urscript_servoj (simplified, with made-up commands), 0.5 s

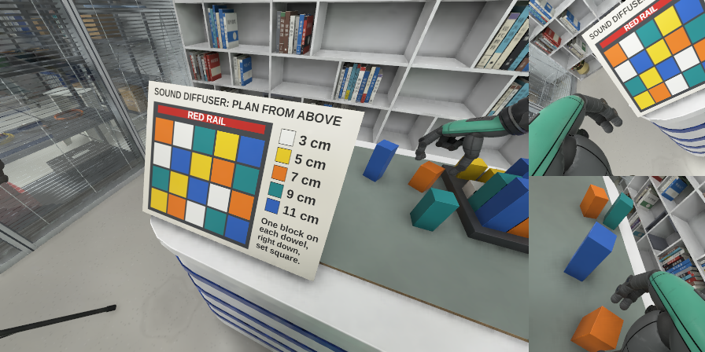R joints 114 74 -90 77 107 -62 -30, 627 -438 95, 0 -1 -100, 87 50 -1, 60, tips 15 10 124, 24 85 126, 6 84 126, -10 40 66, -22 39 59. L joints 152 103 -82 138 105 -96 27, 364 314 253, 0 -1 -100, -98 20 0, 62, tips 15 -8 124, 24 -86 125, 6 -86 125, -10 -40 66, -21 -39 60. Torso joints 95. Base. Head 0 22. Camera 244 0 388, 75 0 -66, 0 -100 0
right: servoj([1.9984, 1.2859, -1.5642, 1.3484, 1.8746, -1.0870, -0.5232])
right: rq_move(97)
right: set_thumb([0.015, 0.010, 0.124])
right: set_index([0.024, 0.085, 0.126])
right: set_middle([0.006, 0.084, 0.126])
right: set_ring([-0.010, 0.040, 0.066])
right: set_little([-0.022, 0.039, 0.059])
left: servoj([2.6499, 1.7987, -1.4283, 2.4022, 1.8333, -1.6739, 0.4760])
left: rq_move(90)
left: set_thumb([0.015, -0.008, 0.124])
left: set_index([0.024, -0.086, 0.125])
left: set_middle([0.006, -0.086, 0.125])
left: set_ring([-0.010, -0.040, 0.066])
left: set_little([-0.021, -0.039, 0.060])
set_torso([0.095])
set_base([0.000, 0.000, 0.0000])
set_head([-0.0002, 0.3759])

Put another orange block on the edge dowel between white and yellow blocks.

right: servoj([1.9594, 1.2912, -1.5667, 1.3501, 1.8901, -1.0490, -0.5409])
right: rq_move(195)
right: set_thumb([0.015, 0.023, 0.125])
right: set_index([0.024, 0.070, 0.125])
right: set_middle([0.006, 0.069, 0.125])
right: set_little([-0.021, 0.040, 0.059])
left: servoj([2.6497, 1.7978, -1.4282, 2.4021, 1.8332, -1.6739, 0.4767])
left: set_index([0.023, -0.086, 0.125])
left: set_little([-0.021, -0.039, 0.059])
set_base([0.000, 0.000, 0.0001])
